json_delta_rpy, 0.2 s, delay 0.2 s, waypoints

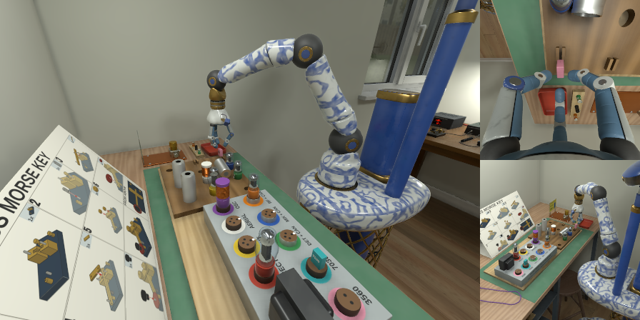R 447 -290 95, -1 0 -100, 89 -45 -1, 31, tips 0 -24 147, 20 11 147, -20 12 147. Base. Camera 704 531 434, -36 -83 -44, -92 39 1

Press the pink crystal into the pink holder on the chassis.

{"arm": {"position": {"x": 0.2, "y": 0.3, "z": -5.1}, "rotation": {"roll": -0.3, "pitch": -0.3, "yaw": -0.1}, "thumb": {"thumb_x": 0.0, "thumb_y": 1.0, "thumb_z": -0.2}, "index": {"index_x": 0.2, "index_y": 0.8, "index_z": 0.2}, "middle": {"middle_x": -0.1, "middle_y": 0.7, "middle_z": 0.1}}, "base": {"forward": 0.0, "left": -0.2, "turn_left": 0.0}}
